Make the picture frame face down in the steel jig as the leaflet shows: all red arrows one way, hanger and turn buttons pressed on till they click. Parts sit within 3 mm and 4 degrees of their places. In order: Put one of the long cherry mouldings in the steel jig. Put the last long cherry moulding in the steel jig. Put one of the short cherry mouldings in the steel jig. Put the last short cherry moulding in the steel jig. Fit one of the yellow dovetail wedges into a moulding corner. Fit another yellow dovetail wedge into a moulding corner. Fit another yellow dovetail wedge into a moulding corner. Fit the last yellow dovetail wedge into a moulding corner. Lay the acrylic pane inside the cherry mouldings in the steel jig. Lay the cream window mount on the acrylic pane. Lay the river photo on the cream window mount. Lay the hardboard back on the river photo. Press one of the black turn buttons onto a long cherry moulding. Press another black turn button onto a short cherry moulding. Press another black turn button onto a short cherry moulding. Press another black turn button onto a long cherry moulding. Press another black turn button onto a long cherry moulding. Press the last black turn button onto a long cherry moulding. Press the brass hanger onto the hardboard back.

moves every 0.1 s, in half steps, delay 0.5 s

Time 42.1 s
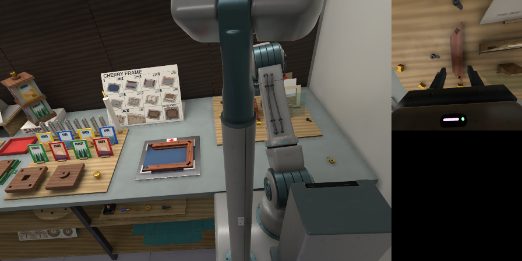C539 R561672506500600500600500490052e547576428

hold
hold
R500516500
R501532498
R501538498
R500530500
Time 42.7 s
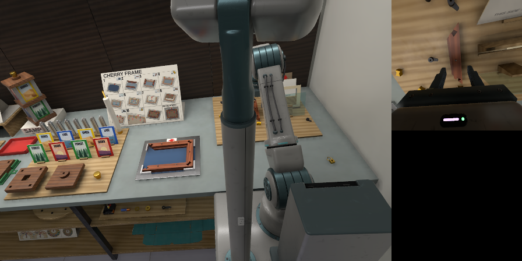C539 R561673507500600500599500489052e547577429

R500518500
hold
hold
R500498500502500501460
R500500500502500501460
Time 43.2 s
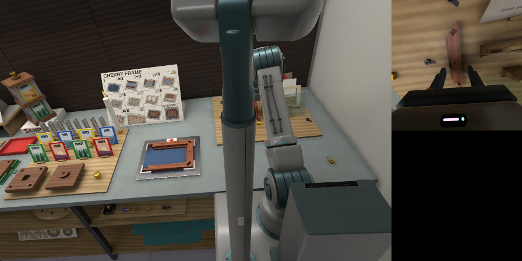C539 R561680506500600500599500489052e548579431

R500500500500500500460
R502500501498500499490
R502500501500500500490
R500500500500500500490
hold
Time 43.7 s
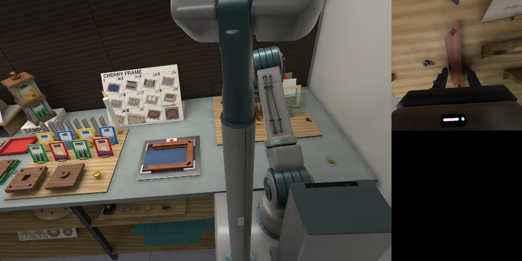C539 R561681506500600501599500489024e548579431

hold
hold
hold
R496480498500498500500
R489460495500492500500
R458450481500472500500
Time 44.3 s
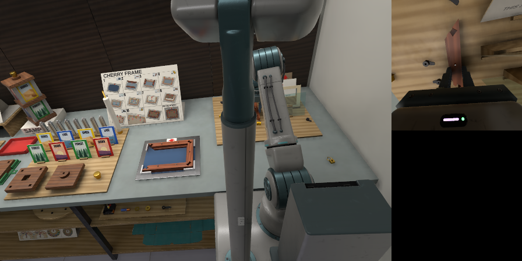C539 R561681506500600500599500489024e548579431

R424454468500450500500
R400464458501432498500
R391478453500424500500
R386488450498424499500
R386492450498424499500
R387494449500422500500
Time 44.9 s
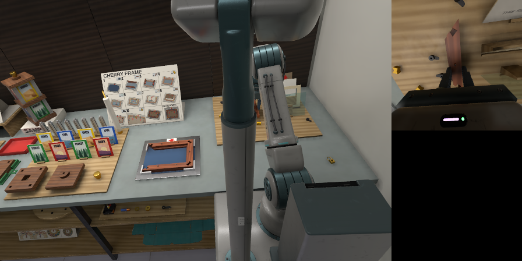C539 R555673504500600500600500503024e545573425

R389496450500422500500e467486476
R388496451500424500500
R385496452500424500500
R388496451499424502500
R389498450497424501500
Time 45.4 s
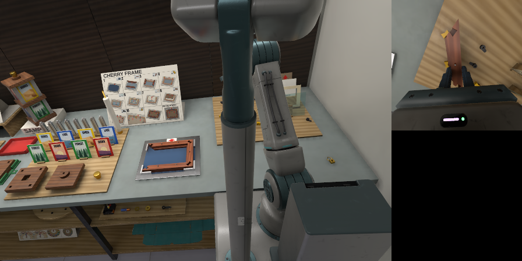C539 R525668492501600500574499567024e538565416

R386498450498422499500
R386496450500422500500
R388496451500424500500
R388496451499424502500
R386498450499424502500
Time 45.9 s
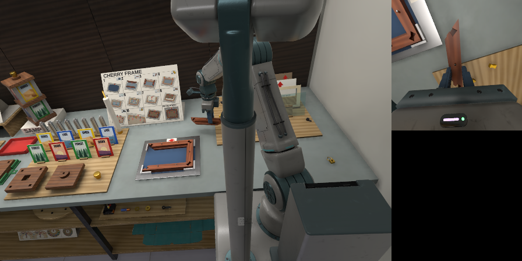C539 R495667479500600500512500599024e529564412

R388496451502424501500
R389498450500422500500
R389502450499424502500
R391510453499426502500
R399516455500432500500
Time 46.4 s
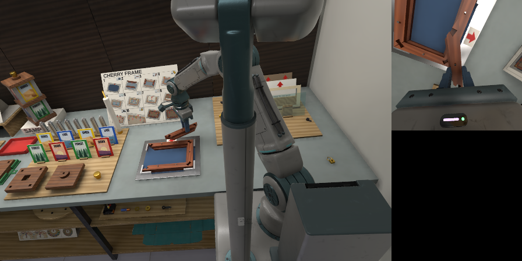C539 R464667466501600500443501582024e519568413

R422524464500448500500
R447528477499464502500
R476524490501480503500
R491516495
R498508499500500500500
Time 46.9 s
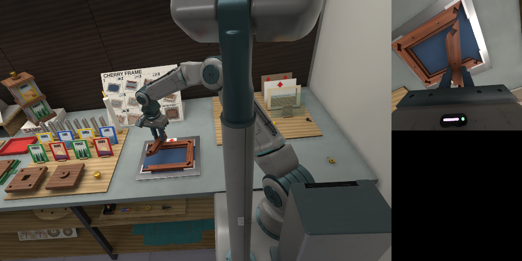C539 R435668454501600500403501525024e505578416

R500504500
R502502501
hold
hold
hold
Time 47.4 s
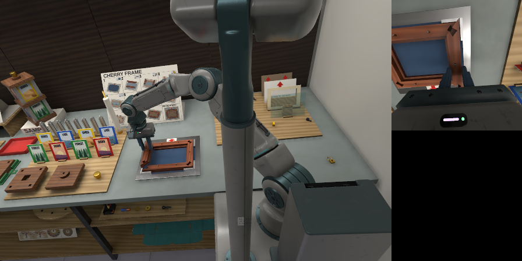C539 R425673449500600500400500502024e500584417

hold
R496504500
R493510501
R496516500
R500516500
R504510500
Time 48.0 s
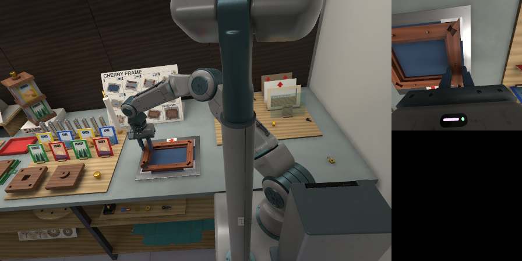C539 R425674450501600500400501503024e500584417

R504508500
R504510500
R503516499
R502516501
R500514500
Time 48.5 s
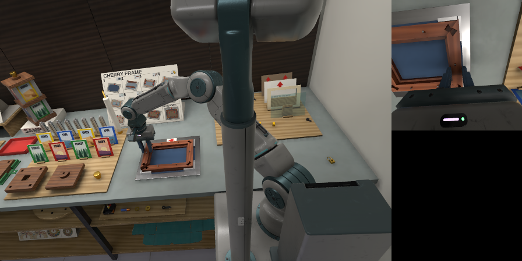C539 R424677450501600500400501503024e499586418

hold
hold
hold
R502502501500500500514
hold
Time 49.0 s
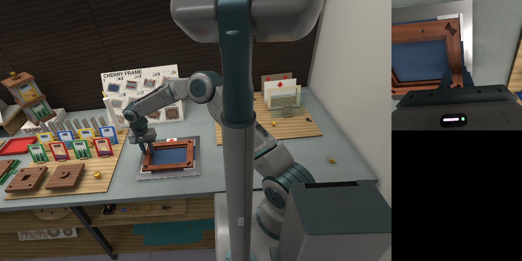C539 R425681450501600500400501503024e498587419

hold
hold
hold
hold
R501480498
R508462502
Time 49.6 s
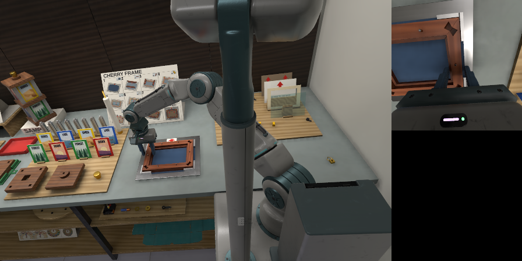C539 R425681450501600500400501503038e498587419

R537452515504508497500
R569452528505518496500
R596462540505526494500
R611478546506530492500
R617490549506530492500
R617494549508530493500
R619496548508530493500
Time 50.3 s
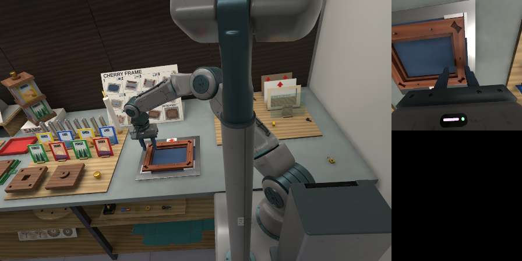C539 R432672453502600502400502509038e504580417

R619498548510530494500
R618500550510530494500
R618500550510530494500
R618500550510530494500e532482490
R618498547512530495500
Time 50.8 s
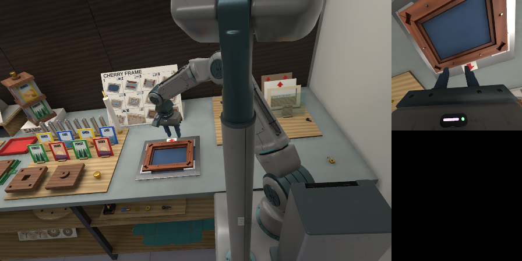C539 R463669465510599507407507536038e519569415

R618500547512530495500
R617502549511530497500
R611506546511528497500
R601508540511524497500
R577512530510518498500
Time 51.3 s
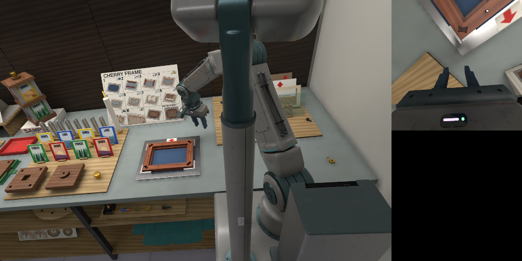C539 R495669477517598513421506561038e529563412

R550514521507512499500
R526514511504508497500
R509510505
R502508501
hold
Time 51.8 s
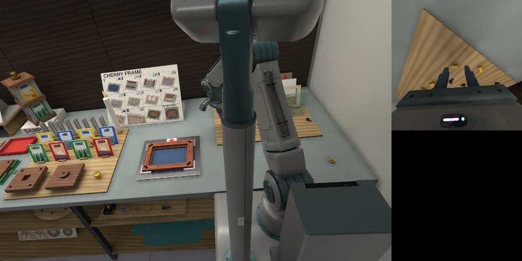C539 R522671488523596517438501578038e537563413

hold
hold
R500516500
R500534500
R500538500
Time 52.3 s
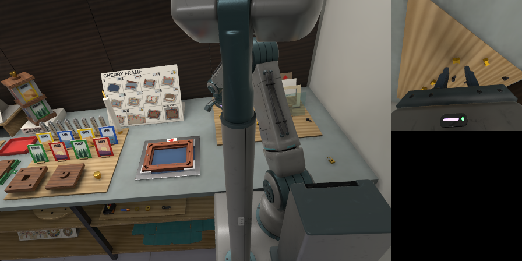C539 R526674489525595518441500580038e537564415

R501530498
R501516498
R500506500
hold
R500500500500502500462
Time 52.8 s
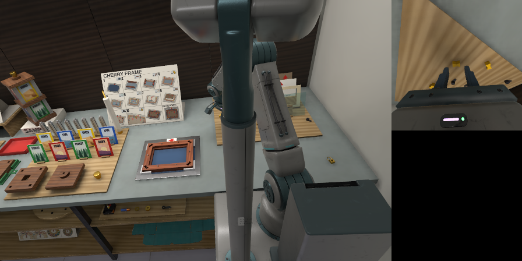C539 R526679490525595518440501580038e536566417

hold
hold
hold
hold
hold
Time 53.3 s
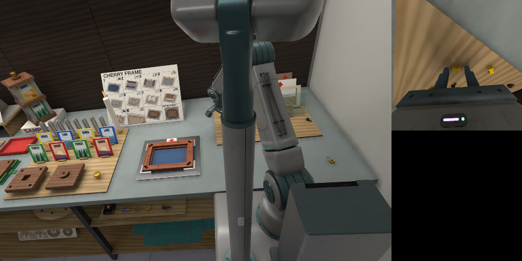C539 R526681489525595518441500581036e535567418

R498480499
R490460493
R460452477502496501500
R427456458500494500500
R399468443500492500500
R389482436498492499500
R384494433498492499500
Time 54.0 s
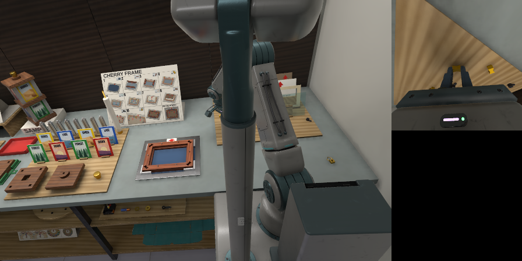C539 R525679489525595517441500581018e536565416

R383500435500492500500
R388506438500492500500
R397508443500494500500
R420512454500494500500
R445514467
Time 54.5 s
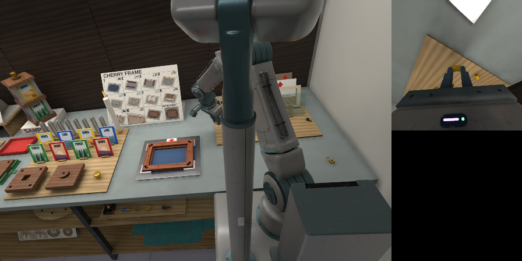C539 R502670477524595519436500577018e526561407

R471514483499498502500
R488514494
R496510498
hold
hold
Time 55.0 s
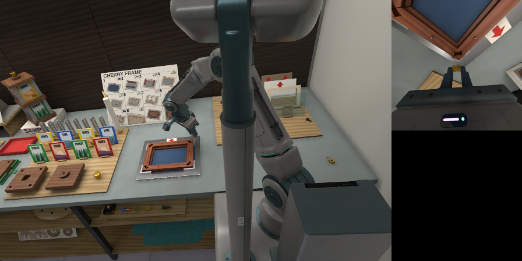C539 R476672462523595521432500573018e515563405

R502500501
hold
hold
hold
R500504500
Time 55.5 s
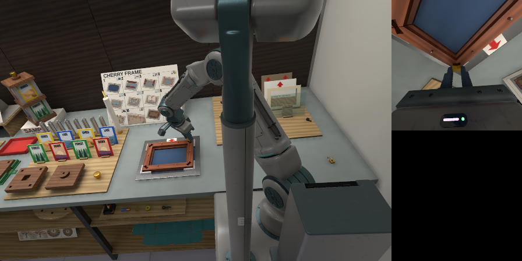C539 R474675461522595521431500573018e514564405

R500508500
R502508501
R502506501
R500506500
R500508500
R500508500
R500506500
R500504500
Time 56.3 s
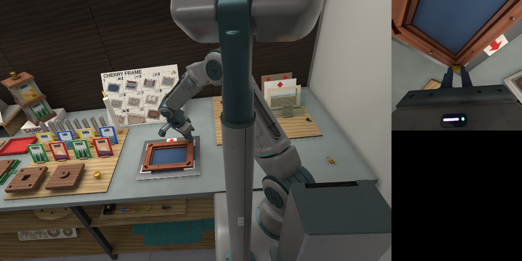C539 R474676461522595521431500573018e513565406

hold
hold
hold
R500500500500500500510
hold
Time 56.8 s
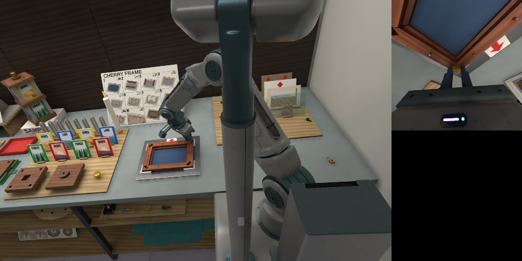C539 R474678461522595521431500573018e513566407

hold
hold
hold
hold
R504480502500502500509
R509464509500506500500
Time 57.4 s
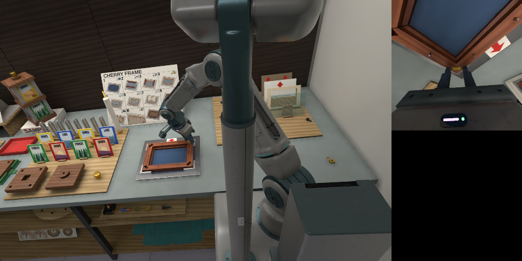C539 R474678461522595521431500573028e513566407

R528460532498524504500
R551468558496544507500
R568478578496558507500
R575488586497564505500
R576496588498568504500
R576500588499568502500
R577502587498568499500
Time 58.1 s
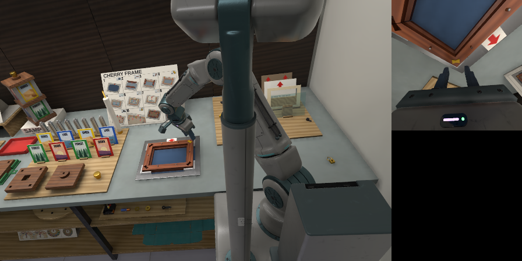C539 R478671466523596517441500581037e517564408

R577504587497566496500
R572506582498562495500
R564508573501556494500
R548512556501544494500
R534516538500530496500
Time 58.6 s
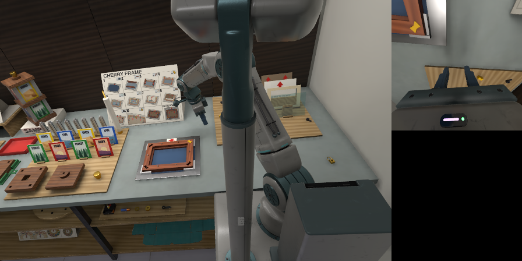C539 R498669488525597501497500600037e522574422

R519514521499514497500
R507510508501504498500
R502506501
R500504500500500500500
R500502500
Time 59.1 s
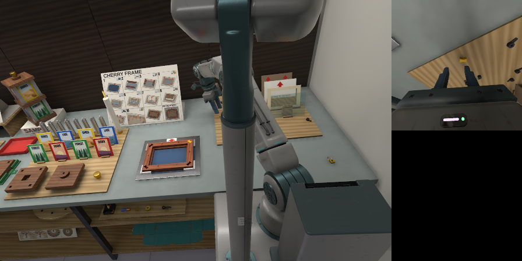C539 R514671507526596486546500589037e525591435

hold
hold
hold
R501518498
R501534498
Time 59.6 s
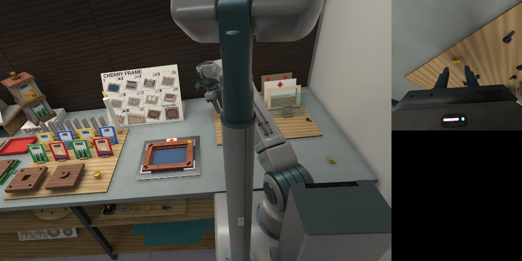C539 R516673509526595485550500587037e525593436

R503538499
R502530501
R500516500
hold
hold
R500500500500500500462
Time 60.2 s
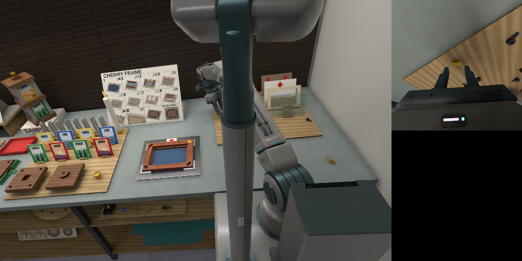C539 R516678508526595485549500587037e524595437

hold
hold
hold
hold
hold
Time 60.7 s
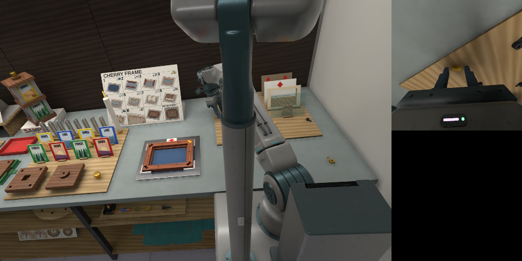C539 R516681508526595485549500587037e524596438

R498478495
R494460486
R476452454502504501500
R457460417500508500500
R444470390500512500500
R440482380500512500500
R440492377500512500500e475434431
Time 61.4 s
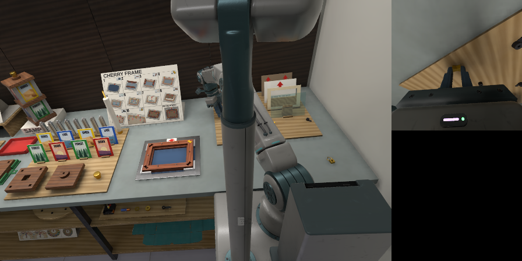C539 R516678508526595485550500587018e524593436

R438496376497512501500e474446433
R438498376497514501500
R438500376498514499500
R436500375498512499500
R436500375499512502500
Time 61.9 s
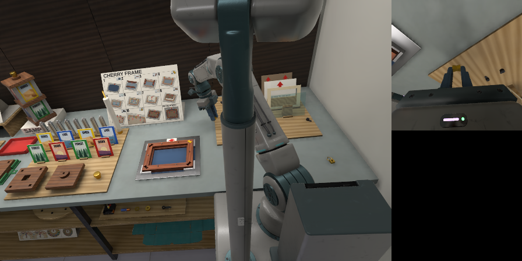C539 R503671483525596484557499582018e519573419

R440504380499512502500
R444506386498512499500
R454512409498510499500
R466514435
R482514464499504502500
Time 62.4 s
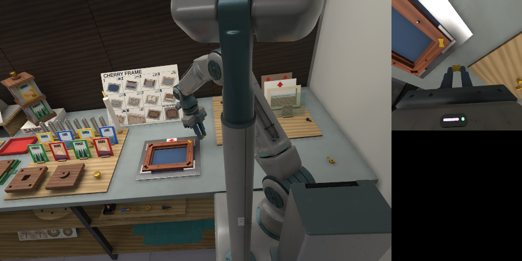C539 R485671450523596481566499575018e514562403

R492512485
R499508497
R500504500
R500502500
hold
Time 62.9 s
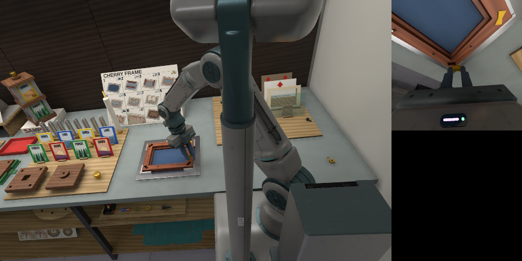C539 R473673426521596479572500570018e510560395

hold
hold
hold
R502504501
R502508501
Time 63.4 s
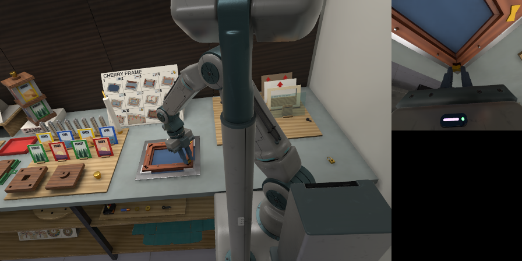C539 R473675425520596479572500569018e510560395

R499508502
R499506502
R500506500
R500506500
R500506500
R500506500
hold
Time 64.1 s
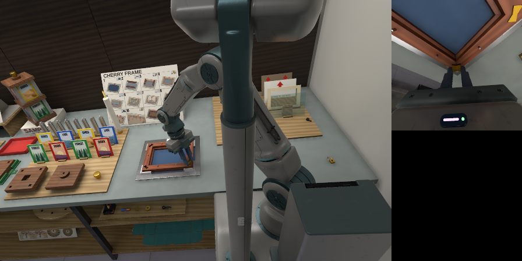C539 R473677425520596479572500569018e509561396

hold
hold
R500500500501500498510
hold
hold
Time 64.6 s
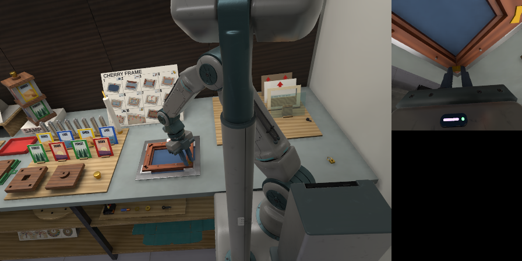C539 R473678425520596479572500569018e509561397

hold
hold
hold
R504480500500500500509
R515462506
R546460524499494502500
